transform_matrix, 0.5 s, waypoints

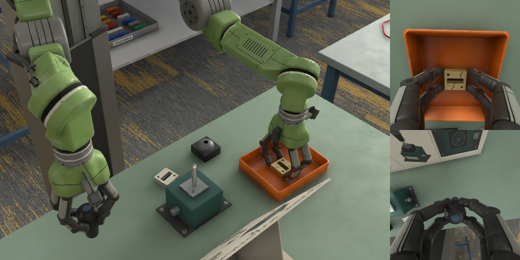R 393 -405 161, 0 0 -100, -40 -91 0, 12, tips 19 -14 145, 18 15 145, -18 14 145, -18 -13 145. L 569 46 18, 0 0 -100, 95 -32 0, 43, tips 18 30 146, 18 -29 146, -18 -29 146, -18 30 146. Base. Camera 854 -740 827, -43 62 -65, 82 57 0
right matrix: 0.915 -0.404 0.003 0.393 -0.404 -0.915 0.000 -0.405 0.003 -0.002 -1.000 0.161; gripper: 0.012; thumb: 0.019 -0.014 0.145; index: 0.018 0.015 0.145; middle: -0.018 0.014 0.145; ring: -0.018 -0.013 0.145
left matrix: 0.317 0.948 0.002 0.569 0.948 -0.317 -0.001 0.046 0.000 0.002 -1.000 0.018; gripper: 0.043; thumb: 0.018 0.030 0.146; index: 0.018 -0.029 0.146; middle: -0.018 -0.029 0.146; ring: -0.018 0.030 0.146
base: 0.000 0.000 0.000

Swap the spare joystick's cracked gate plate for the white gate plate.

right matrix: 0.915 -0.404 0.003 0.394 -0.404 -0.915 0.000 -0.405 0.003 -0.002 -1.000 0.161; gripper: 0.000; thumb: 0.016 0.007 0.135; index: 0.024 -0.015 0.129; middle: -0.012 -0.014 0.130; ring: -0.012 0.015 0.130
left matrix: 0.317 0.948 0.001 0.568 0.948 -0.317 0.000 0.046 0.000 0.001 -1.000 0.062; gripper: 0.047; thumb: 0.018 0.031 0.146; index: 0.018 -0.032 0.146; middle: -0.018 -0.031 0.147; ring: -0.018 0.032 0.146
